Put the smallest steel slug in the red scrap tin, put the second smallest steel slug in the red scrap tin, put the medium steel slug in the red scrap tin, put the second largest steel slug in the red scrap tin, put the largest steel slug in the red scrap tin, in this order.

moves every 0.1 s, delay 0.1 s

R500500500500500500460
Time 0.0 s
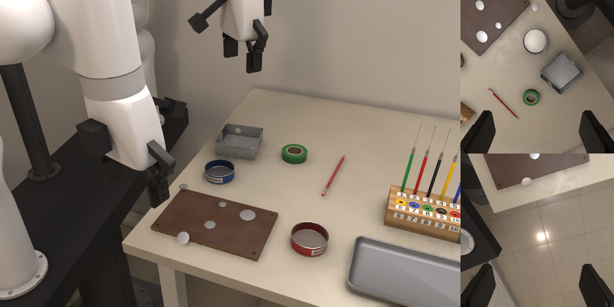C534 R468593368504600500578497438089e359537374 L508577450500600499454501589089e446532535

R502502504501499499460 L501500502
R506505509503498498460 L501500505
R511511518505497498460 L503500512
R517517524506496497470 L505500518
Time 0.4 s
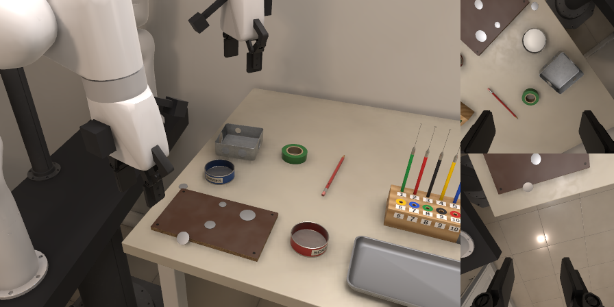C534 R469594370505600503579498439042e359538374 L508577451500600499455501589089e446532536

R521524532507495496500 L507500524
R525529536509494495500 L508500528
R527533541509494495500 L508499532
R528534541510494495500 L509500535
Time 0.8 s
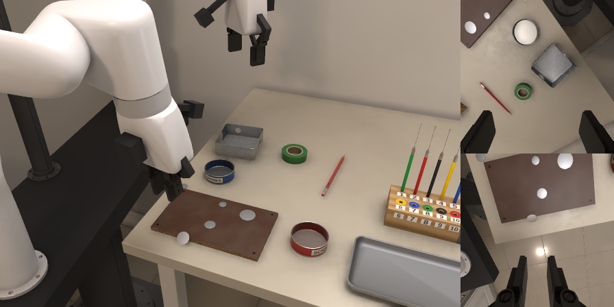C534 R478603383509599513583500445022e364536373 L510577461500600499455501589089e443530540

R527535542510494494500 L509500536
R527535540510494494500 L510500536
R526535539509494494500 L509500535
R525533536509494494500e534494504 L510500535
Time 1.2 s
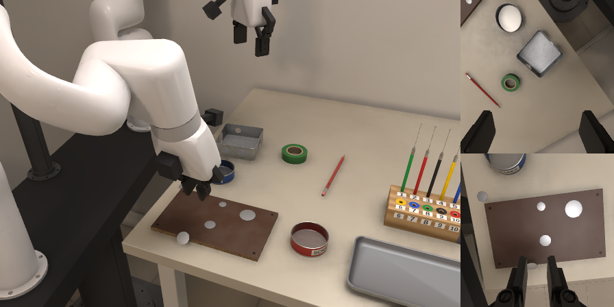C534 R488617399513596527588502452022e375532374 L514578475500600499455501589089e438529546

R520529531509494494500 L508500531
R517525524509495494500 L507500526
R513520518508495495500 L505500520
R509516512507496496500 L504499514
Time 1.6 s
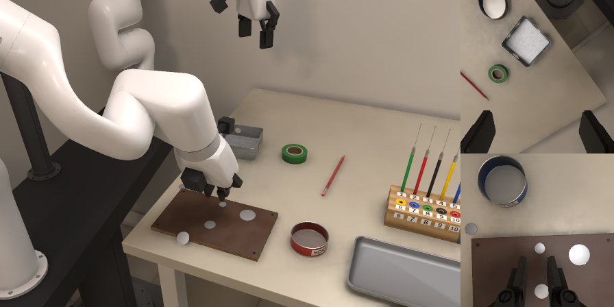C534 R495628410516591538591501459022e388530376 L517577486500600499455501589089e434528551

R506509506505498496500 L502500508
hold
R500501501
R500500500500500500500
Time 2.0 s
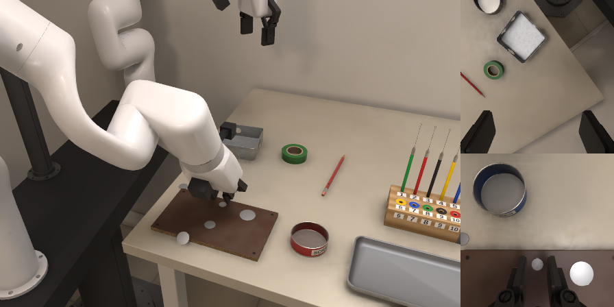C534 R497631413518588544593500462022e393530378 L518577489500600499454501589089e432528552

hold
hold
R500504499500500500488
R501508499
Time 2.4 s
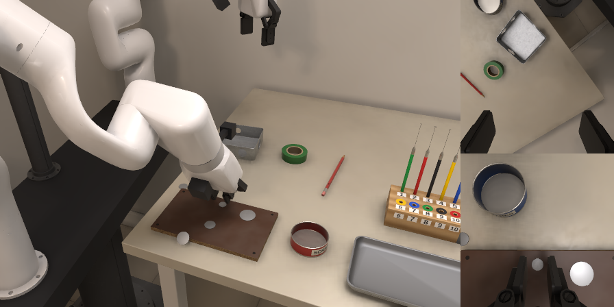C534 R497631413518588544593500462022e393530378 L518577489500600499454501589089e433528552

R500510500
R500507500
R500505500
R500504500
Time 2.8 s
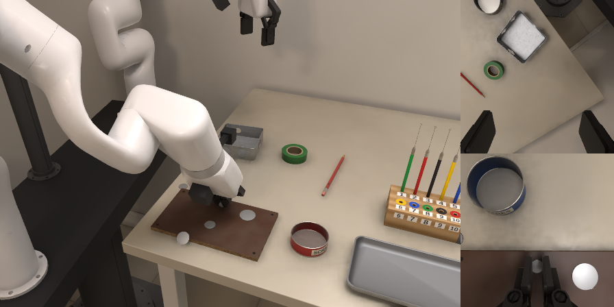C534 R497634412518588544593500462010e395529380 L518577489500600499454501589089e433528552

R501503505
R503502508
R504502512
R504502513
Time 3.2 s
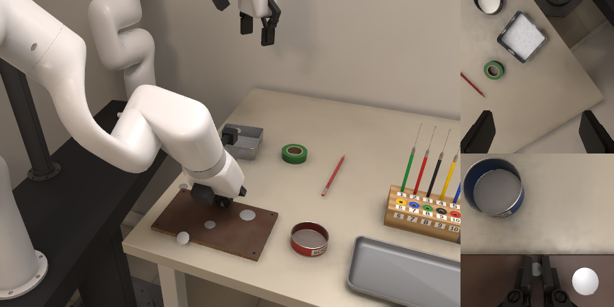C534 R498635414518588544592500462010e396529382 L518577489500600499454501589089e433528552

R502502509
hold
hold
hold
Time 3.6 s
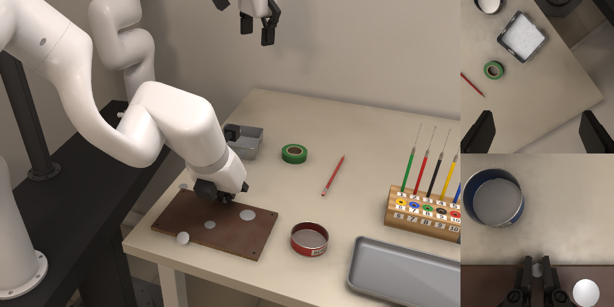C534 R499635417518588543592500462010e398529384 L518577489500600499454501589089e433528552

R500502503
R501501504
hold
R500501503500500500512
hold
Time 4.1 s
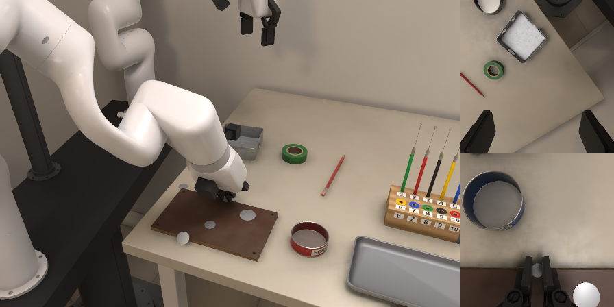C534 R499635418518588543593500462010e398529385 L518577489500600499454501589089e433528552

hold
hold
hold
hold
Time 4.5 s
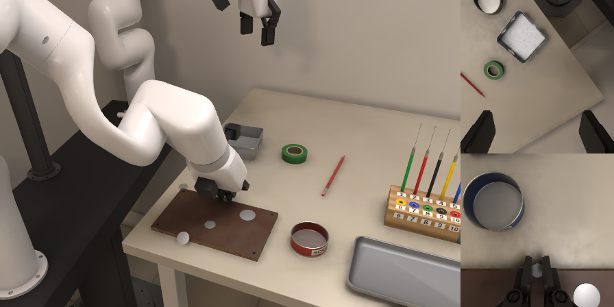C534 R499635418518588543593500462015e398529385 L518577489500600499454501589089e433528552

hold
hold
R500501500
R502500503
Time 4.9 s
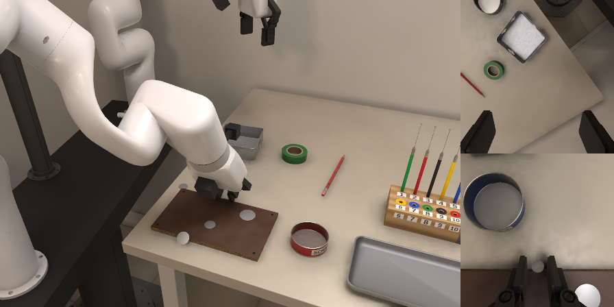C534 R499635418518588543593500462022e398529385 L518577489500600499454501589089e433528552

R504500507
R505502508
R503504505
R502505500
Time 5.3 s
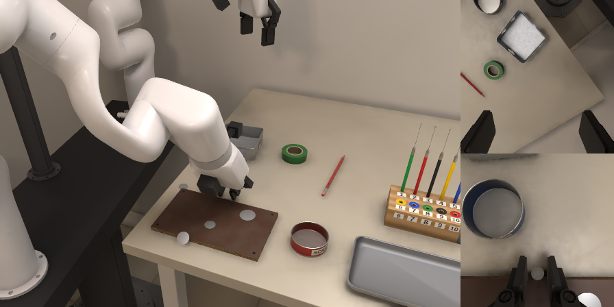C534 R500635420517588543593500462023e399529388 L518577489500600499454501589089e433528552

R500504499
hold
hold
hold
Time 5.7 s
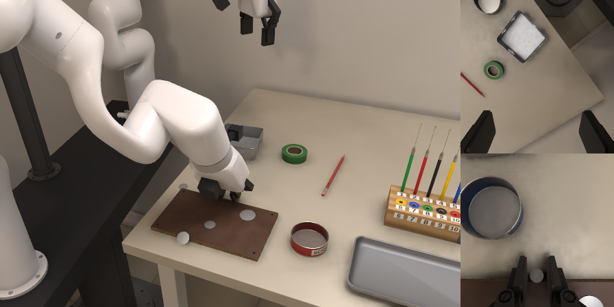C534 R501637420518588543593500462023e401529390 L518577489500600499454501589089e433528552

R500500499500500500486
hold
hold
hold
R500498500
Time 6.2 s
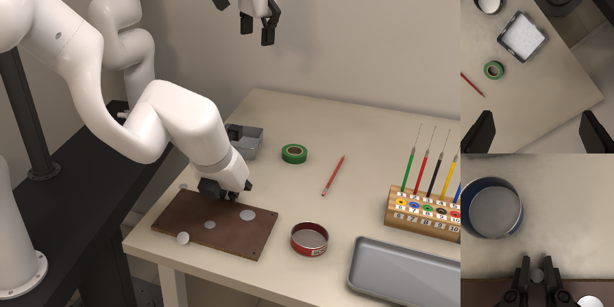C534 R501637420518588544593500462015e401529390 L518577489500600499454501589089e433528552

R501493501
R501485503500500500504
R501477504
R501477502
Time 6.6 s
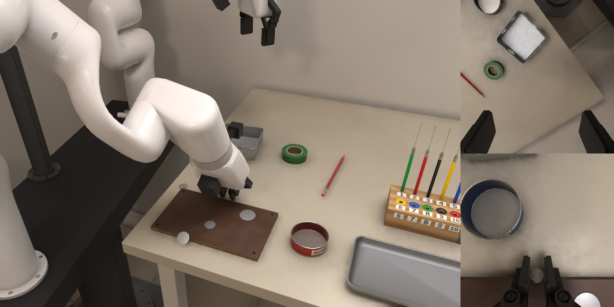C534 R501634420518588543592500462015e399529387 L518577489500600499455501589089e433528552

hold
R499496500
hold
hold
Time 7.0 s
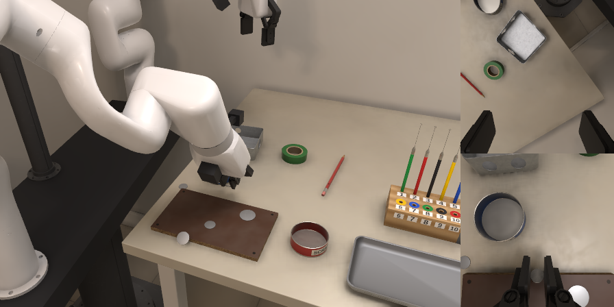C534 R501628421518588543592500462015e396529383 L518577489500600499454501589089e433528552

hold
hold
R506496495500502499500
R514492488501505499500
R526490477501508499500
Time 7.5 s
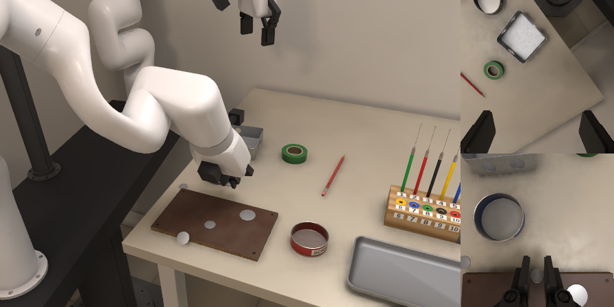C534 R502627420519588543592499461015e396529383 L518577489500600499454501589089e433528552

R533494469501509500500
R541498462501510500500
R548500457502511499500
R549502457502511498500
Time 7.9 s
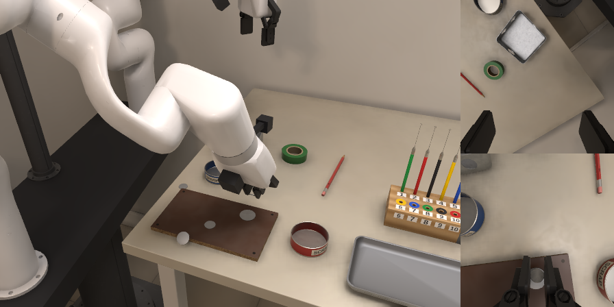C534 R516625408524588542586500449015e403529394 L517577489500600499455501589089e433528552

R546506459502511498500
R538508465501511499500e541522520
R531509471501510499500e533519511
R523508478501508499500e524515505
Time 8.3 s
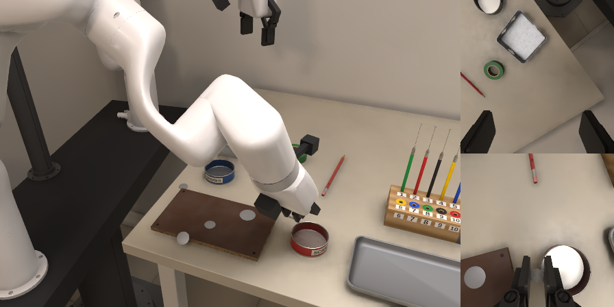C534 R532627393531586540578500438015e421537411 L518577489500600499454501589089e432528552

R515509484501506499500
R508505492
R503503498
hold
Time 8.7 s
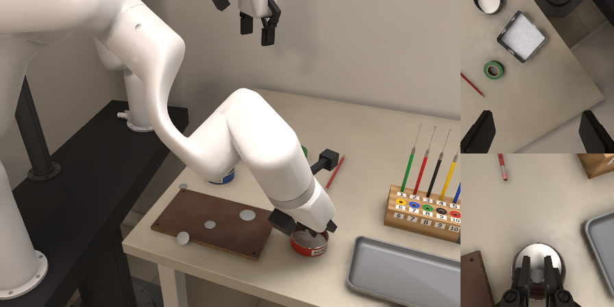C534 R538630388534586539574500433015e429542412 L518577489500600499454501589089e432528552

hold
R499507500
R499514499
R499517499
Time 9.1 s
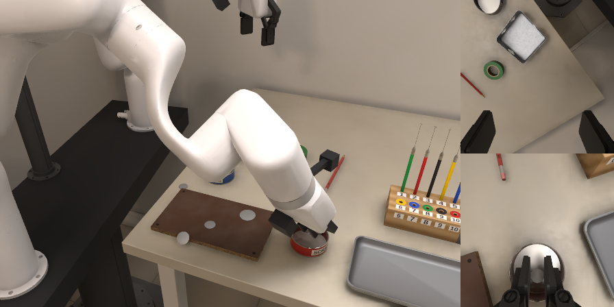C534 R538631388535586538574500433015e429542412 L518577489500600499454501589089e433528552

R499513499500500499510
R500506500500500499505
hold
hold
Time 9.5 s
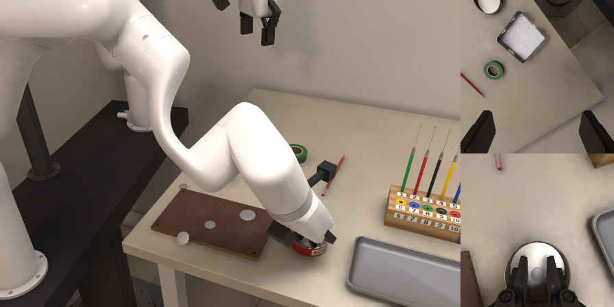C534 R538636388535585538574500433020e431543413 L518577489500600499454501589089e433528552

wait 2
R499491501
R496481503499500501518
R489470509498498502500e478486499
R478468517497496503500e468481498
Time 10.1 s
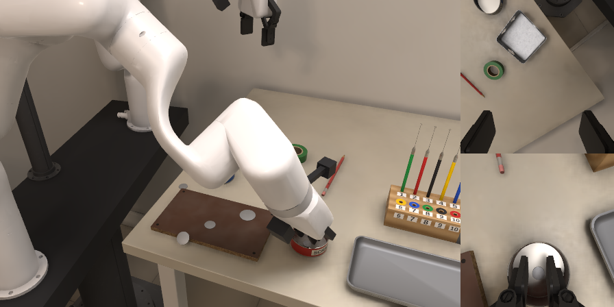C534 R537633388535586538574500433021e429542412 L518577489499600499454501589089e433528552

R465471528496495504500e455476492
R455478533495495505500
R455490534495494506500
R460499530496494506500
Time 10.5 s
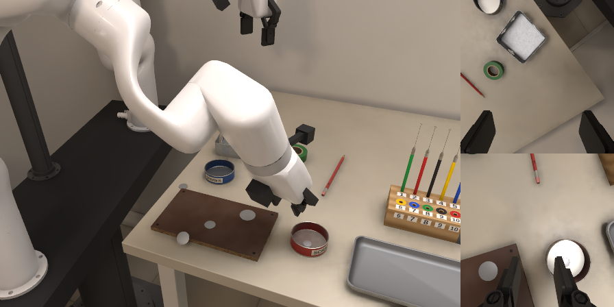C534 R526621397530589535577499437038e413533408 L518577489499600499455501589089e433528552

R465504527496495506500e469494426
R460505531496494506500
R453504539494492505500
R448507543493491506500
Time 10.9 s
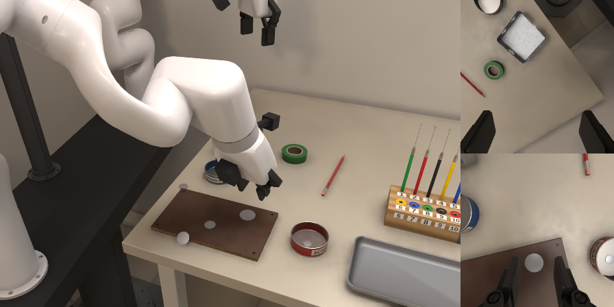C534 R511622408520592532582502442038e399529383 L518577489500600499455501589089e433528552

R447512542493492507500
R449515539494492507500
R452516536494492507500
R459516531494492507500
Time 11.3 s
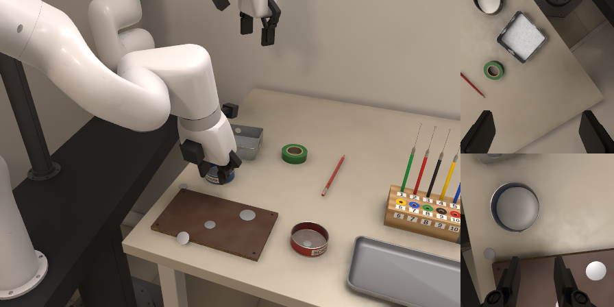C534 R491626424511596526587503451038e391530375 L518577489499600499455501589089e433528552

R468514526494493506500
R476513519495494506500
R482511513496495505500
R491507507498496503500
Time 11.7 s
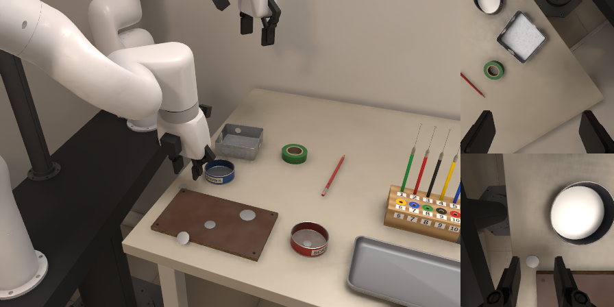C534 R477631434501598518591507459038e390530377 L518577489500600499454501589089e433528552

R496503504
hold
hold
hold
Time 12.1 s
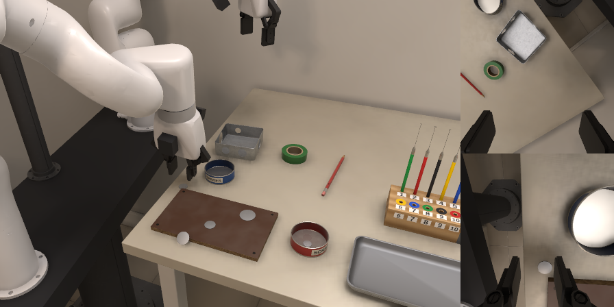C534 R475633436498599516592508463038e391530378 L518577489500600499454501589089e433528552

R499505500500501500475
R498510500e504500501
R497512499e505500502
R500508499500500500500e504500502
R500506500
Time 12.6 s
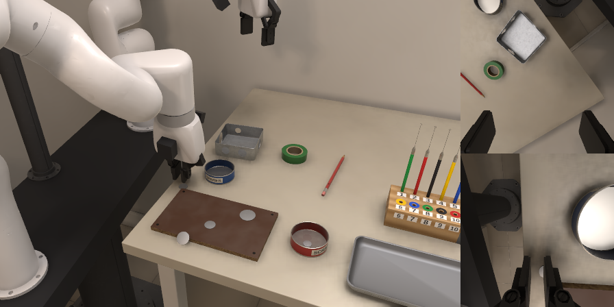C534 R474636436498599516592508462013e392530379 L518577489500600499454501589089e433528552

R500505500
R500503500
R500502499
R503502497
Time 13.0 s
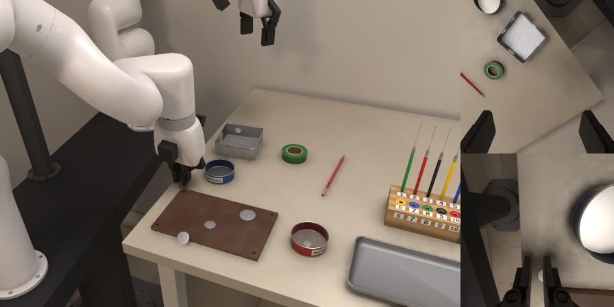C534 R474637436498599516592509462013e393529380 L518577489500600499454501589089e433528552

R507502495
R510502493
R510501493
hold
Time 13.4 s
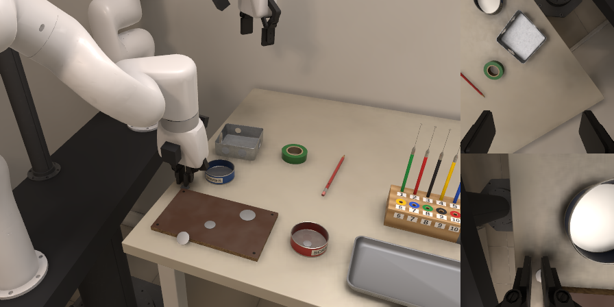C534 R476638434498599516592509462012e394529381 L518577489500600499454501589089e433528552

hold
R500497500
R501493500499500500521
R501491501497500499500
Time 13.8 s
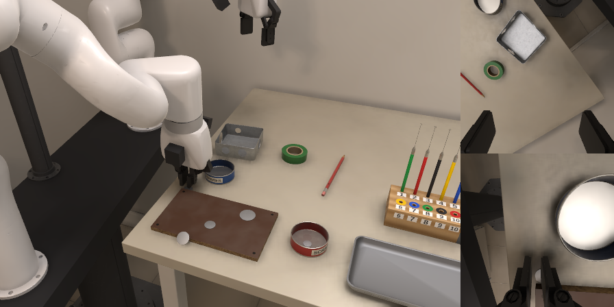C534 R478637433497599516592509462012e395529382 L518577489500600499454501589089e433528552

R501491504495499499500
R502492508493499499500
R504493511492500500500
R502498510492500500500
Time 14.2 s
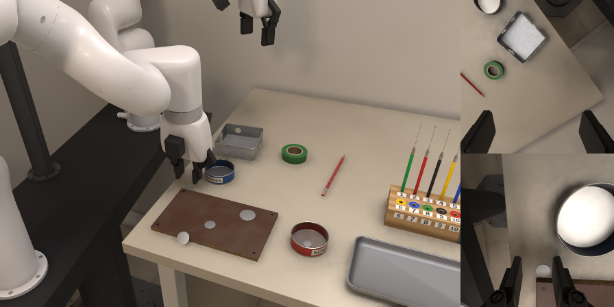C534 R478634434499599511592505462034e394529383 L518577489500600499454501589089e433528552

R501503505493500500500
hold
R500502501
hold
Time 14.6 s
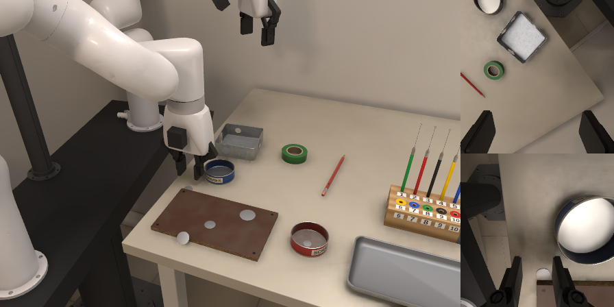C534 R479634437499600502592502462034e396529388 L518577489500600499455501589089e433528552

hold
R499505500500499500479
R497510500
R497511500
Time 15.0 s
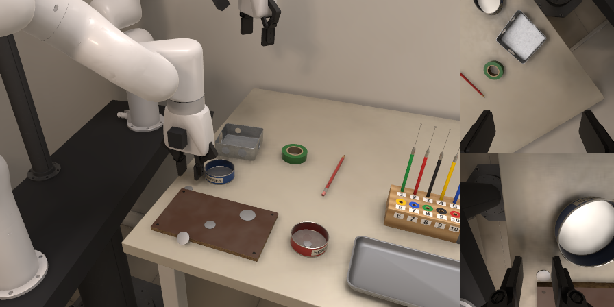C534 R479635437499600502593502462027e396528388 L518577489500600499454501589089e433528552

R499507500500500499500
R501505500
R500505499
R498504497
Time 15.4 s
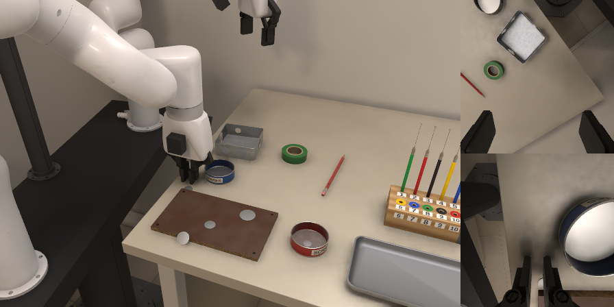C534 R478638437499600501593501462013e397528389 L518577489500600499454501589089e433528552

R497503495
R497503494
hold
R498502497
